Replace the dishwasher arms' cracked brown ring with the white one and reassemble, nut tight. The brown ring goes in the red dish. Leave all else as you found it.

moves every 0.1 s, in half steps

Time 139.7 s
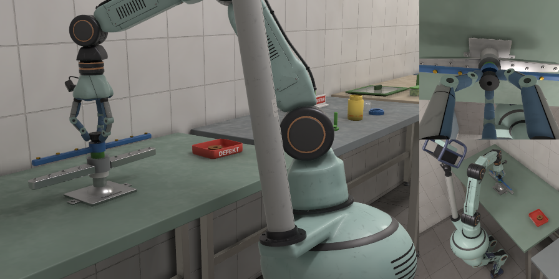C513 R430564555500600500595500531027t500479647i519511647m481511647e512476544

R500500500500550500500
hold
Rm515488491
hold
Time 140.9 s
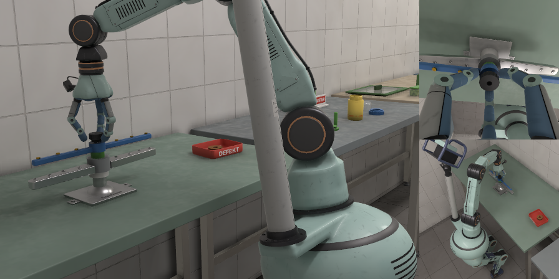C513 R430564555500600500585500552043t500470647i525515647m475515647e512476544

R500500500502388499500
R500500500502388499500
R500500500502388499500
R500500500500388500500
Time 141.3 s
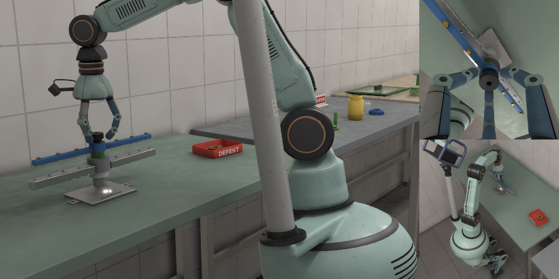C513 R430564555500600501519499598045t500469647i526515647m474515647e512476544

R500500500500386500500
R500500500502388499500
R500500500502388499500
R500500500502390499500
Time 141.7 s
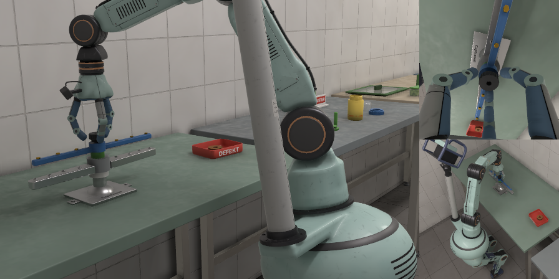C513 R430564555500600500439499579045t500469647i526515647m474515647e512476544

R500500500502390499500
R500500500502388499500
R500500500501386497500
R500500500501388497500
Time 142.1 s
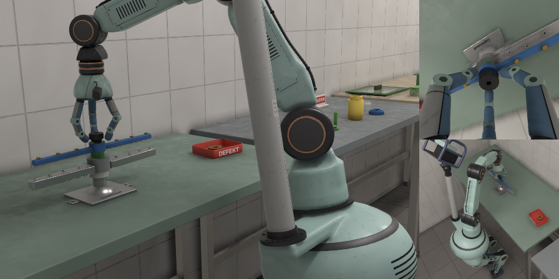C513 R430564555500600501400500508045t500469647i526515647m474515647e512476544

R500500500500388500500
R500500500500388500500
R500500500502388499500
R500500500502388499500
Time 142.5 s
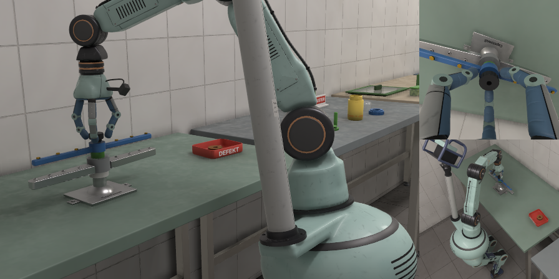C513 R430564555500600500427500432045t500469647i526515647m474515647e512476544

R500500500502388499500
R500500500502388499500
R500500500500388500500
R500500500500388500500
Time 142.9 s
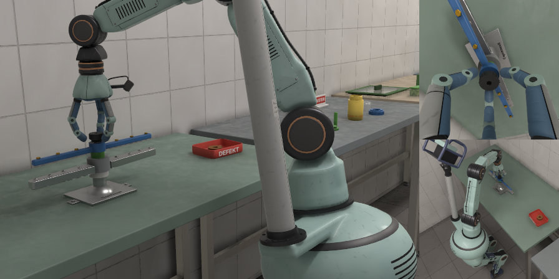C513 R430564555500600500502500400045t500470647i526515647m474515647e512476544

R500500500502388499500
R500500500502388499500
R500500500502390499500
R500500500500402500500
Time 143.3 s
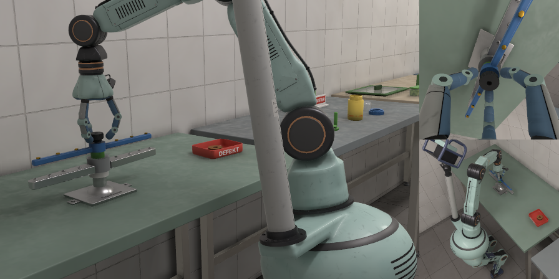C513 R430564555500600501575500434045t500470647i526515647m474515647e512476544

R500500500500420500500
R500500500500454500500
R500500500500484500500
hold
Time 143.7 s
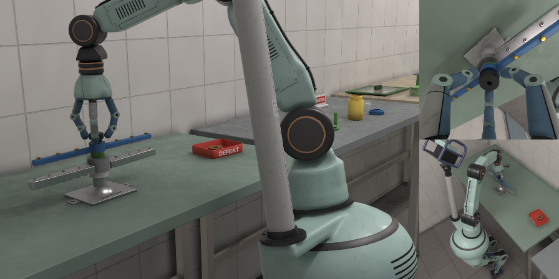C513 R430564555500600500594500467045t500470647i526515647m474515647e512476544

hold
R500500500500502500500t500506500i495497500m505497500
R500500500500504500500
R500500500500506500500t500506500m505497500
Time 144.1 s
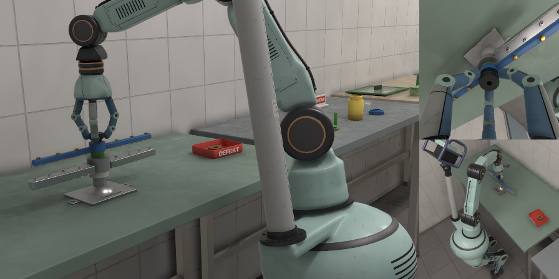C513 R430564555500600500594500465036t500475647i523513647m478513647e512476544

R500500500500506500500t500506500i495497500m505497500
R500500500500510500500t500506500i495497500m505497500
R500500500500522500500t500504500m505497500
R500500500500558500500t500504498i496498498m504497498
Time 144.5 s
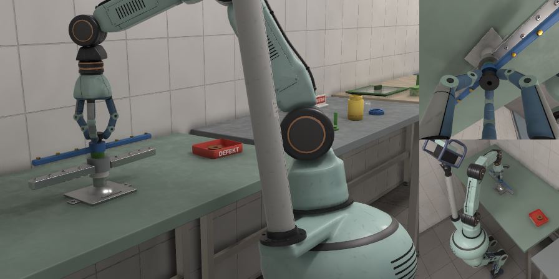C513 R430564555500600500588500452030t500478648i520511648m480512648e512476544

R500500500500592500500t500509496i490495495m510493495
R500500500498608501500t500514493i484491491m516490491
R500500500498612501500t500515493i483491491m517489490
R500500500500614500500m516490491
